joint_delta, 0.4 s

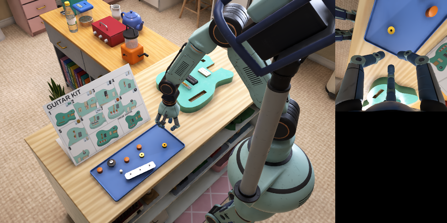R joints -22 29 122 -3 25 25, 383 160 97, 1 1 -100, 100 1 1, 33, tips 0 -25 146, 21 12 147, -21 12 147. Torso joints 321. Base. Camera -225 743 1105, 49 -47 -74, -68 -73 1

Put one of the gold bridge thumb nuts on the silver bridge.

R423533506480470445499t500500500i500500499m500501500 B500500500
